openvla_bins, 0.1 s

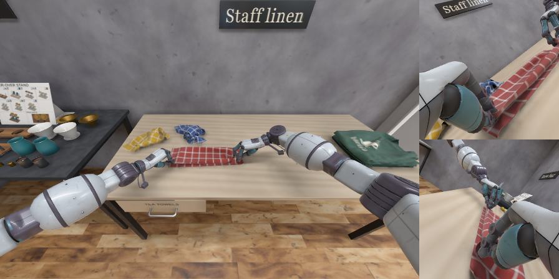R 173 109 829, -43 70 58, -90 -31 -30, 0, tips 22 70 145, 34 56 150, 5 68 154. L -228 126 813, 33 31 89, -46 88 -14, 0, tips 18 -52 153, 30 -62 155, 3 -62 154. Base. Head 0 40. Camera 1454, 0 -76 -64

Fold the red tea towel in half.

128 124 127 133 128 128 0 128 128 128 128 128 128 128 128 128 128 123 128 128 129 127 0 128 128 128 128 128 128 128 128 128 128 128 128 128 128
